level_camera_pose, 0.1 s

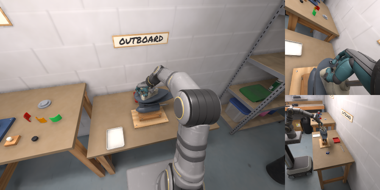R -3 502 522, 0 100 -1, -85 1 53, 10, tips 18 23 91, 15 54 91, 5 37 62. Base. Head -12 44. Camera 805, 0 69 72, 100 0 0
R499625381500600499415501553010t500500500i500500500m500500500 B500500500 E500500

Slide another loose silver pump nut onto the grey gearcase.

R506626382500600500415500553007t496502499
